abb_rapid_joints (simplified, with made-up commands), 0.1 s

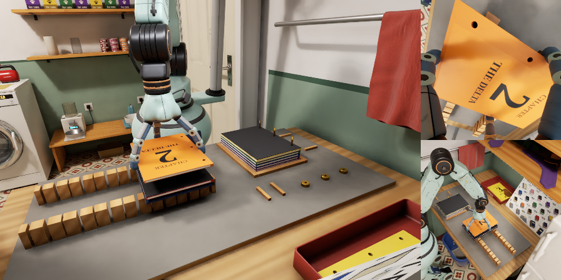R joints 21 12 127 5 34 -25, 328 -131 97, -1 0 -100, 100 0 -1, 142, tips 0 -86 143, 80 44 140, -81 44 140. Torso joints 256. Base. Camera 884 -243 363, -84 36 -40, 41 91 -4
MoveAbsJ [20.7,12.1,126.9,5.3,33.6,-24.8], v10, fine, tool0;
g_MoveTo 142.1;
Set_thumb [0.0,-86.5,142.7];
Set_index [80.0,43.7,140.3];
Set_middle [-80.7,43.6,140.1];
Set_torso [256.5];
Set_base [0.0,0.0,0.0];

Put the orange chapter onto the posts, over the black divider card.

MoveAbsJ [16.4,10.2,129.5,4.4,32.6,-19.9], v200, fine, tool0;
Set_thumb [0.0,-77.3,146.4];
Set_index [58.5,34.9,148.1];
Set_middle [-59.7,35.0,148.5];
Set_base [0.1,0.0,0.0];
